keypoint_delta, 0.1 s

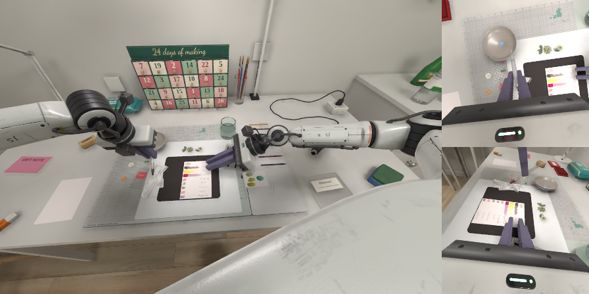R -40 456 313, -83 56 -2, -2 0 100, 14. L -246 407 321, -2 94 34, 100 0 6, 12. Base. Head -22 49. Camera 482, 0 75 66, 100 0 0

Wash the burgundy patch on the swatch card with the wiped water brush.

R500502500501501499501501499 L512506500496500500505500500 B500500500
